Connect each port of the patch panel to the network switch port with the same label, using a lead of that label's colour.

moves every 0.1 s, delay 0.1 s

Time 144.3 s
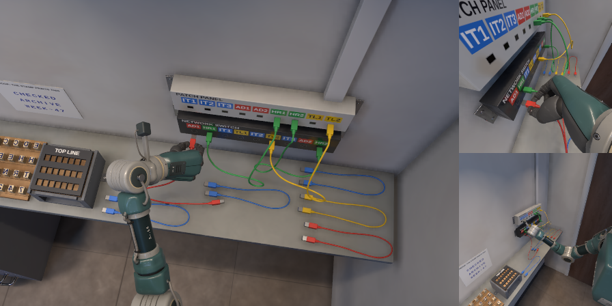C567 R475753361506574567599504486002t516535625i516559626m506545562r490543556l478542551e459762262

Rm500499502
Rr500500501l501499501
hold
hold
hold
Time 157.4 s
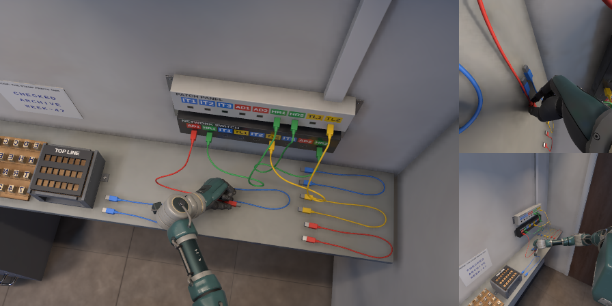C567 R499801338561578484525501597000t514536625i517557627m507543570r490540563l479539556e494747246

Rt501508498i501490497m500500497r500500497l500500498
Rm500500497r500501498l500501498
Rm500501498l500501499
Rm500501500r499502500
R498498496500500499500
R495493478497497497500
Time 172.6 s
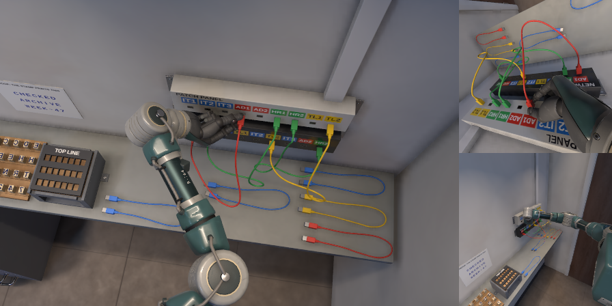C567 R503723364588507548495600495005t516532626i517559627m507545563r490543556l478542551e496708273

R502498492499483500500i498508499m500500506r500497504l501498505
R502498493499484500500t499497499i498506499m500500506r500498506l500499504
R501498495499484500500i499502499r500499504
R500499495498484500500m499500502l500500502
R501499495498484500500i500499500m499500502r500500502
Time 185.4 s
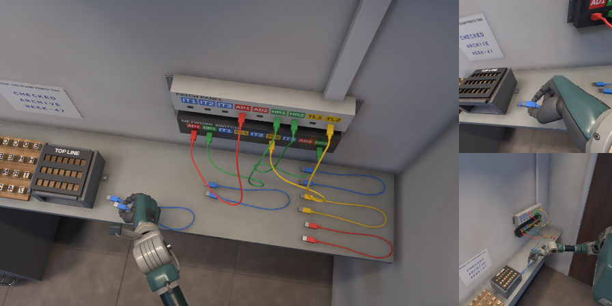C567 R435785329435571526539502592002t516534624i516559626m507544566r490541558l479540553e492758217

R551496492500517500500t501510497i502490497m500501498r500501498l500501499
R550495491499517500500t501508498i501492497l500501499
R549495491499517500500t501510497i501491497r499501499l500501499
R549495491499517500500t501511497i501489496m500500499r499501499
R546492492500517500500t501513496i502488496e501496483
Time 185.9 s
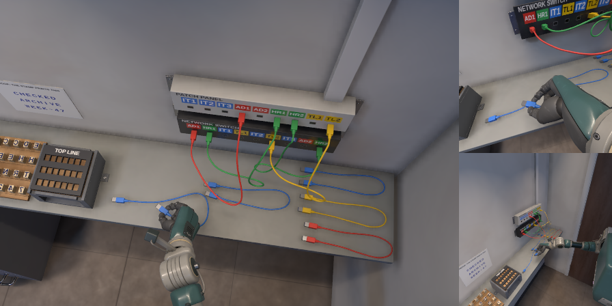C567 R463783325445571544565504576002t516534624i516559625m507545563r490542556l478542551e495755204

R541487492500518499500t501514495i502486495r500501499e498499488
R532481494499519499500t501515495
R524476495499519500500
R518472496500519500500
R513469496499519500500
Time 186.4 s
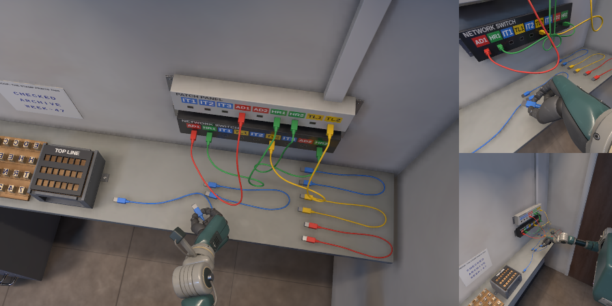C567 R483774323463572559587504550002t516535624i516559625m507545563r490543556l478542551e492757202

R509466497499518500500e496507520
R506465499499518500500e498505527
R504466502499519500500e497505535
R504467507499519500500
R505473518499518500500
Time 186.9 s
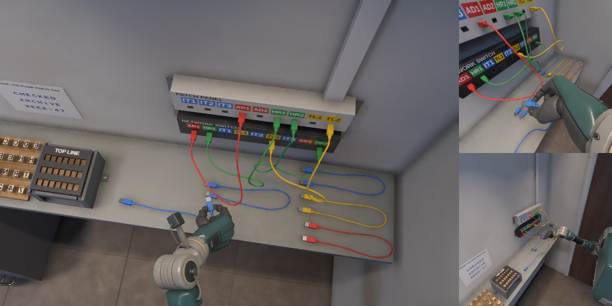C567 R489756323485573567598505517002t516535624i516559625m507545563r490543556l478542551e489761218

R505481531499517500500t501512497i502488496
R505491542500515500500t502511497i502489496
R504498548500512499500t501506498i501493498e485493553
R504503546500508499500t501507498m500500501r500500501e487491544
R504505541500505500500t500509497i501491497e488492535
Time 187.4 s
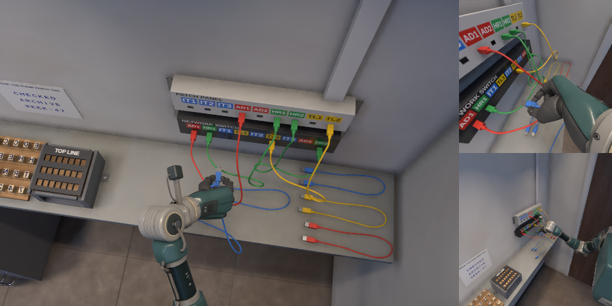C567 R493750343503573568599505490002t516534624i516559626m507545563r490543556l478542551e482759247

R504507535500503500500t500511497i502489497e489493527
R503507529t500512496i502488496r500500499e492493520
R501505517t500513496i502486495m500500499
Rt501515495i503485494
Rt501512496i502487495
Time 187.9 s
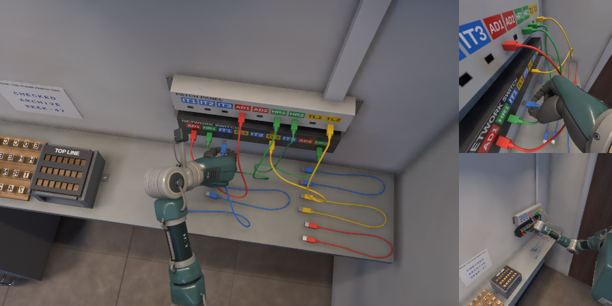C567 R495753358506574567599505486002t516535624i516559626m507545563r490543556l478542551e478756256

Rt500508498i501492498r500501500
Rt500507498i500494498m500500501r500500501
Ri501493498l500500501
Rm500500502
Rr500500501l501499501
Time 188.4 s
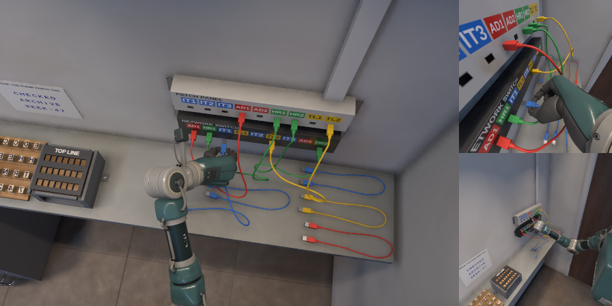C567 R495754358506573568599505486002t515535624i516559626m507545563r490543557l478542552e478756256

hold
hold
hold
hold
R498499503502502497500
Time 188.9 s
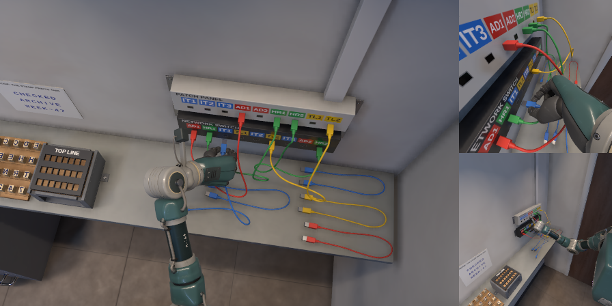C567 R495754358506573568599505486002t515535624i516559626m507545564r490543558l479541552e478756256

R497498506503504494500
R497499506
R499499504501501498500
R500499503
R500499503
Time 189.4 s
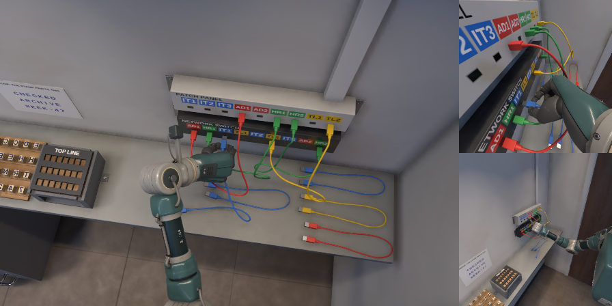C567 R495753361513571569598499482002t515535624i516559626m507545564r490543558l479541552e476756258

R499499503
R499499503
hold
Rt502508498i501491497
Rt503510497i502490496m499500499r500500499
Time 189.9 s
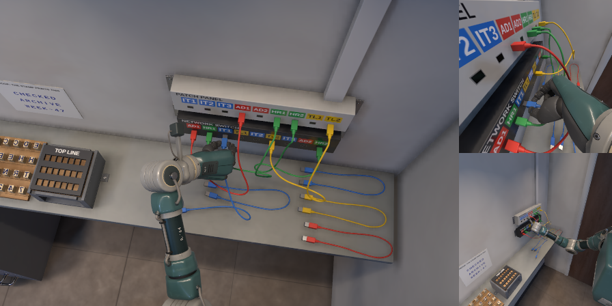C567 R495753362513571569598499482002t515535624i516559626m507545564r490543558l479541552e476756259

Rt503511497i502488496l500501499
Rt503513496i502487496m500500499
Rt503514495i502486495r499501499
Rt503514495i503485495m500500499
Rt503516495i503484494
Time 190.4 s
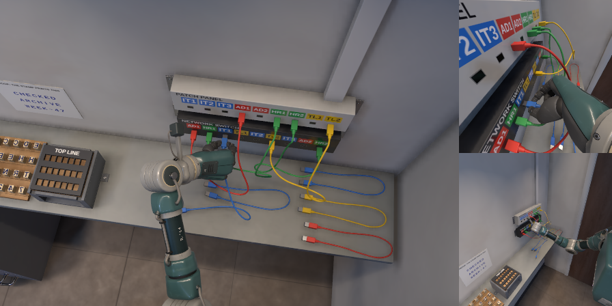C567 R495753362513571569598499482001t515535624i516559626m507545563r490543557l478542551e476756259

R499499502500500502500i503483494r500500499
R499498503502501503500t503517494
R499499503508502501500
R498502502514502498500
R498503501517502497500
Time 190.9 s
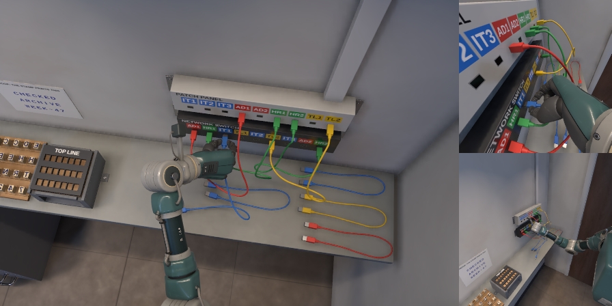C567 R496753363514564576598502480001t514536624i516559626m506545563r490543556l478542551e475758257

R498503501518502497500
R498502501519503497500t503516494i503481493e498510485
R498502501518503497500
R498501500511501498500
Rt503514495i502484494
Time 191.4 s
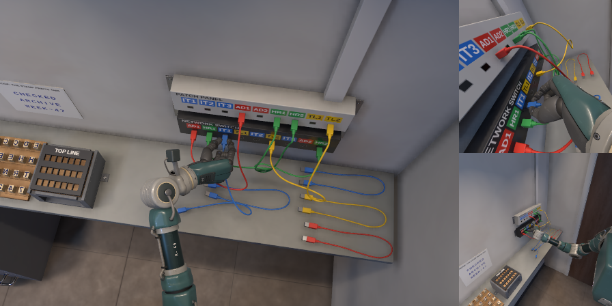C567 R495754364520539590597504477001t514536624i516559626m506545563r490543556l478542551e473763250

Rt502512496i502485495
Rt502514496i502484494
Rt502509498i502489497l500500499
Rt503512496i503485495
R498500501501502499500t503516495i503482494
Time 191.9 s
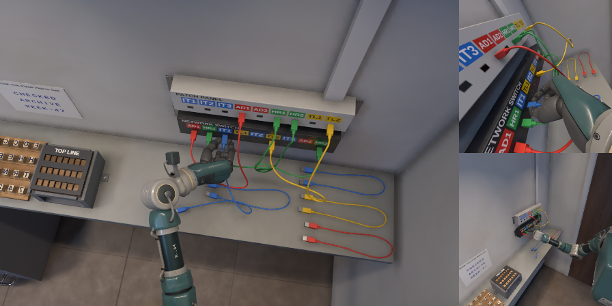C567 R495754364519539590597504477001t514536624i516560626m506545563r490543556l478542551e473763250

R498500503t502514495i502484494
R498499505501501500500t503516494i503481493
R499500506t504519493i504479491
R500500507t504521492i504476490
R500500508500500500500t504523490i504474488
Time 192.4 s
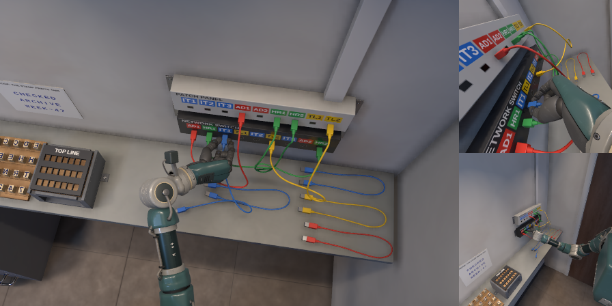C567 R495754364522538590597504475000t513537624i517559626m506545563r490543556l478542550e472763251

R500500509t505526489i504472487
R500500510
hold
hold
hold
R499500504t506523491i505475489m500500501r500500501l500500501
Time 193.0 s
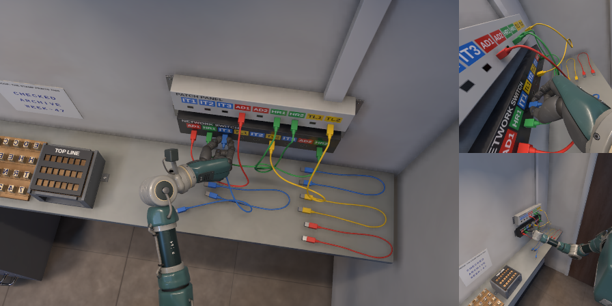C567 R495753365522538590597504475000t512537623i516559626m506545563r490543556l478542550e471762252

R499499500t505511496i503486494m500499505r500500503l501498502
R499499500t503497500i500500499m500499510r500498507l501498504
R498499499t503492501i500504500m500500507r500498508l501498505
R497496494t503492501i499504500m500500503r500498507
R497494486i499503500m500500502r500498505
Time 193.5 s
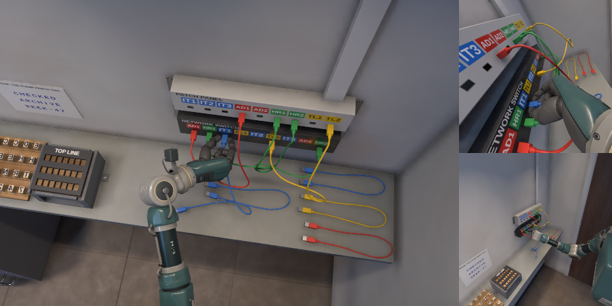C567 R495753365521538590597504475008t515531624i515564626m506544571r490540564l479539556e472763251

R496494474t500498500m500500502r500500504l500500502e508505482
R495495465m500500502e510507474
R494496457m500500502r500501500l500500502e510508467
R492497452i500499500r500500499l500500502e509508462
R492498449e509506459
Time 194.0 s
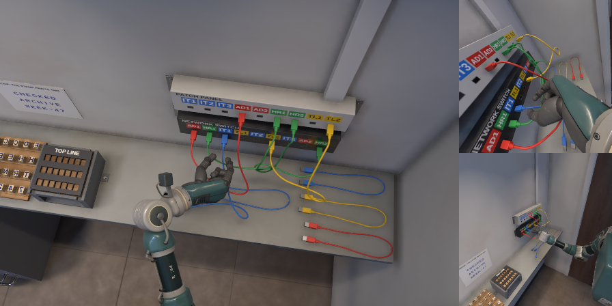C567 R493751345521538590597504475010t515529624i515565626m507543574r490540567l478539559e476767236

R492499449r500500499e508504457
R492499449e507502456
R492499449l501500500e506500455
R492499449e506498454
R492499453e505495456
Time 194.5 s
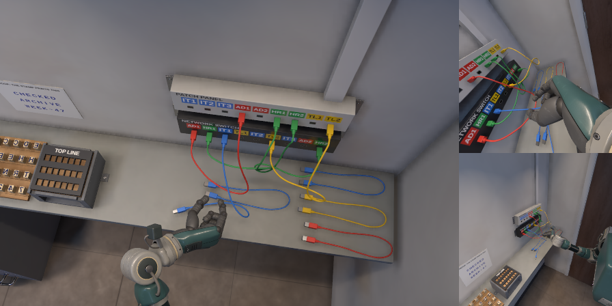C567 R489750318521538590597504475010t515529624i515564626m507543574r490540566l479539559e480768212

R495499470e503495472
hold
R499500500
hold
hold
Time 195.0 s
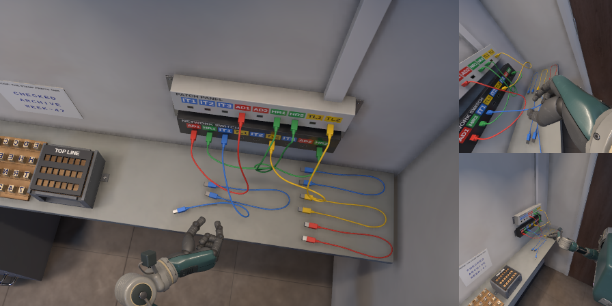C567 R488750311521538590597504475010t515529624i515564626m507543574r490540566l479539559e480767205

hold
B496500500
B485500500
B471501500
B464501499
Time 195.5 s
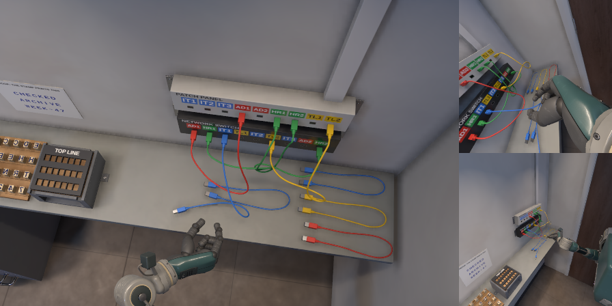C567 R487751306521539590597504475010t515529624i515564626m507543574r490540566l479539559e479767199

B468501499
B482500500
hold
hold
hold
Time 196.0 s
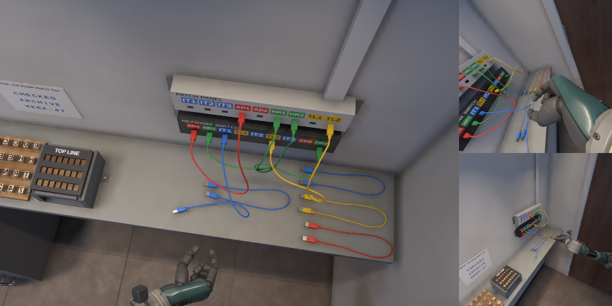C567 R486750296521538590597504475010t515529624i515564626m507543574r490540566l479539559e478767191

hold
hold
hold
hold
hold
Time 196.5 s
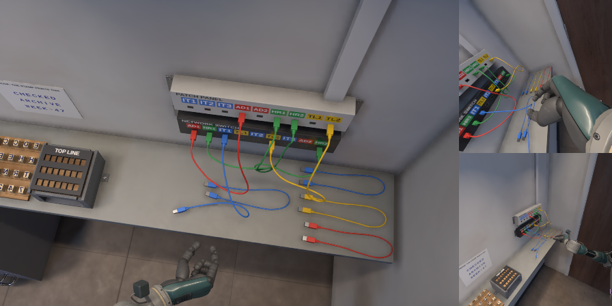C567 R486750296522538590597504475010t515529624i515564626m507543574r490540566l479539559e478767191

hold
R497503504497493497500t500499500i500501500
R494506508494486494500t500497500i500503500
R494507510493484492500
R494507510493483492500e526477492
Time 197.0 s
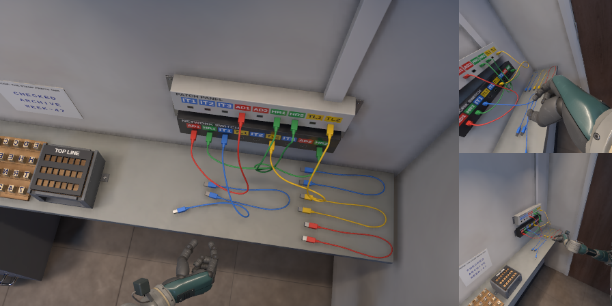C567 R484752300510543590599496490013t515527624i515566626m507544574r490540566l479539559e484762188

R493507511492483492500e527476494
R493507511492483492500e525475496
R493506511493483492500e524475498
R493506511493483492500e524474499
R494507511492483493500e522474502
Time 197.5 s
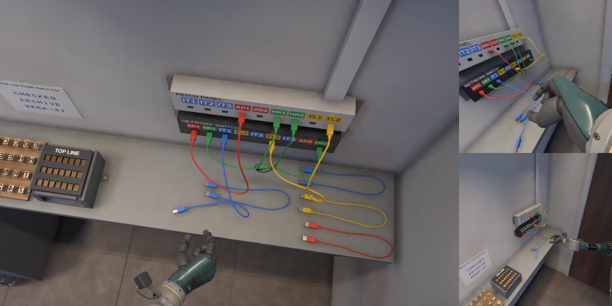C567 R480757306490555583596482523014t515526624i515567626m507544574r490540566l479539559e496750187

R494507511492484493500e521473504
R493506511493484492500e520473506
R493506511493483492500
R493506511493483492500
R493507511493483492500
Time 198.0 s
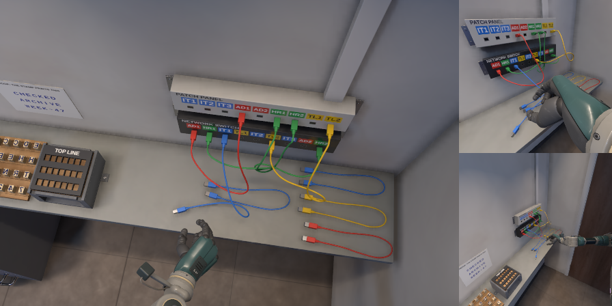C567 R477762312476569569581475554014t515526624i515567626m507544574r490540566l479539559e506737191

R493507512492483493500
R493506512492484493500
R492506512493484492500
R492506512493483492500
R493506512493483492500
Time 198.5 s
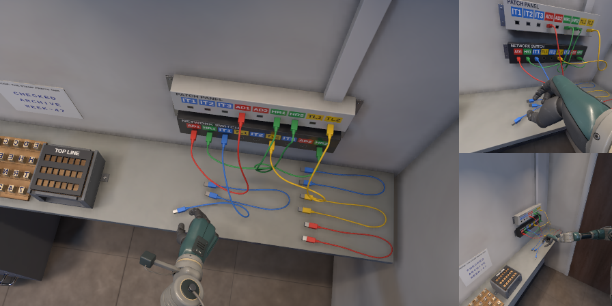C567 R473766318468581549556475579014t515526624i515567626m507544574r490540566l479539559e511728200

R493507512493484492500
R492508511493484492500
R492507511492483492500
R492508511492483492500
R492509511493483493500
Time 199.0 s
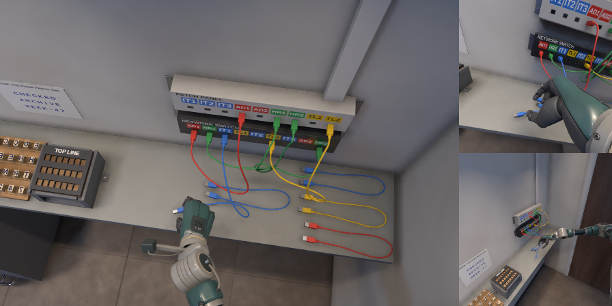C567 R470771324468591527526481595014t515526624i515567626m507544574r490540566l479539559e512725211

R492511511493483493500
R493512510493484492500
R493515508493484492500
R494518506493483492500
R496524504493483492500
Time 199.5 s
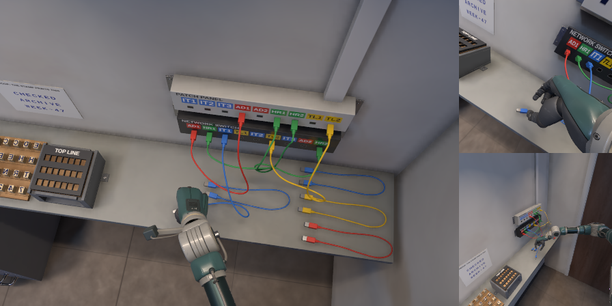C567 R467779328476597505494493600014t515526624i515567626m507544574r490540566l479539559e508726224

R497526502493484492500
R498517500496490495500
R498506499
hold
hold
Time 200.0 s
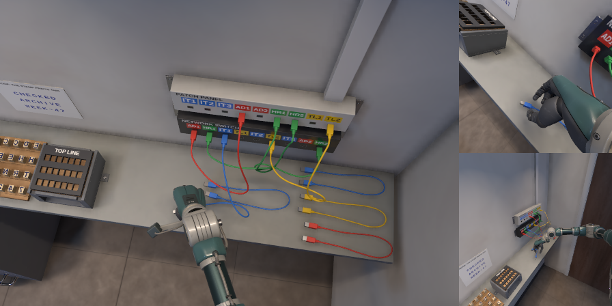C567 R466787328483598496479501598014t515526624i515567626m507544574r490540566l479539559e505729229

R500508503500499499500
R500517507500498499500
R499521509500497500500
R500520509500497500500
R500519506500497499500
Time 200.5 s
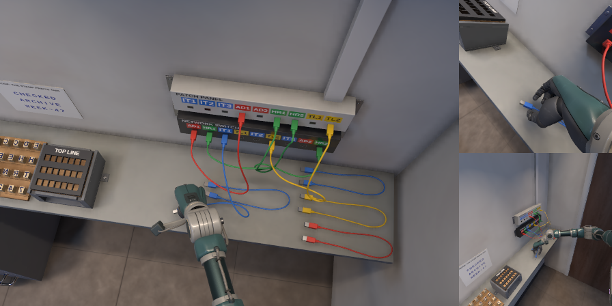C567 R467795332483598495475501597014t515526624i515567626m507544574r490540566l479539559e502733233

R500517503500498499500
R499514501
R498511500500499500500
R499506499
hold
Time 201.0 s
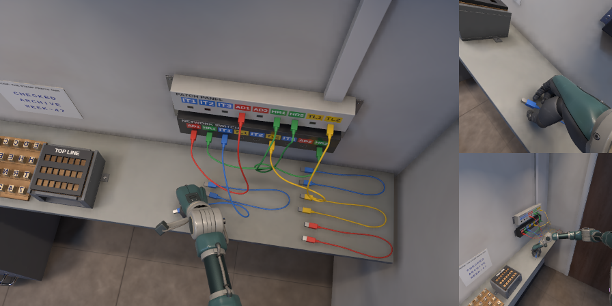C567 R467802333484598494472502596014t515526624i515567626m507544574r490540566l479539559e499736235

hold
Rt500503500i500496500
Rt500505500i500494500
Rt500505500i500494500
Rt500504500i501494500
Rt500504500i501494500
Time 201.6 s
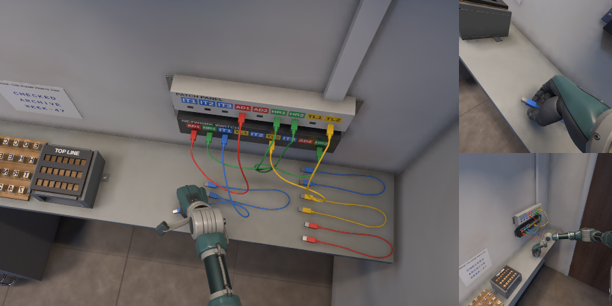C567 R467802333484598494472501596007t515531624i515561626m507544574r490540566l479539559e499736235

Rt500504500i501494500
Rt500504500i501494500
Rt500502499i500496498m500500499
Rt500504499i500495498m500500497r500500497l500500498
hold
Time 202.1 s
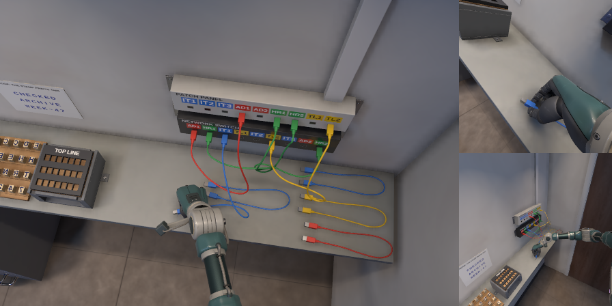C567 R467802333484598494472501596003t515532625i516556626m507544574r490540566l479539559e499736235

Rm500500497r500500497l500500497
Rt501504499m500500497r500500497
hold
hold
hold
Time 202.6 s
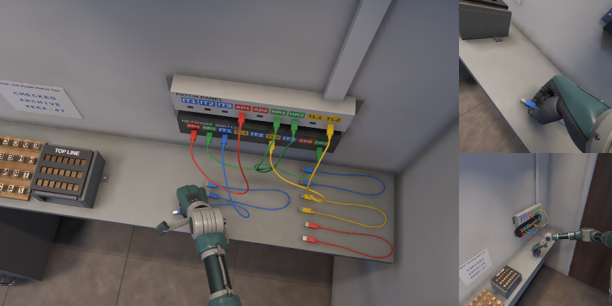C567 R467802333484598494472501596002t515533624i516556626m507544569r490541561l478540555e499736235

Rm500500499r500501499l500501499
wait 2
R499499500500500501500
R500500500498500507500
R501501500496500513500
R502501500495501516500
R502502499495501517500
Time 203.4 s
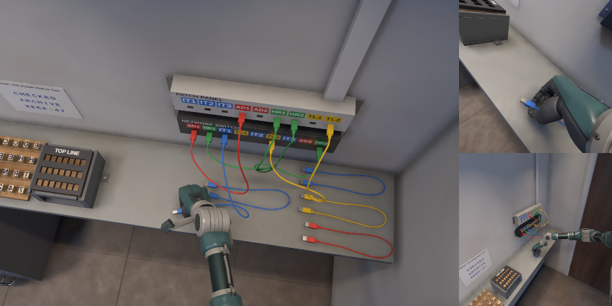C567 R467802333471595490472502596002t515533624i516556626m507544568r490541561l478540555e497738236

R502502499495500517500
R502503499495500517500
R501503500495500517500
R501503499495500517500
R501504499495500517500
